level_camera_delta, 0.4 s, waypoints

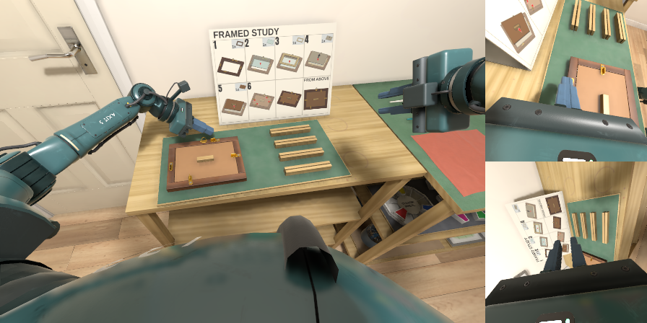R 280 246 347, -15 68 72, 12 74 -66, 18. L -106 459 500, 75 65 12, 17 -1 -99, 0. Base. Head 13 51. Camera 518, 0 78 63, 100 0 0

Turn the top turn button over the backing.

R500500500 L497500504500500500501 B500500500
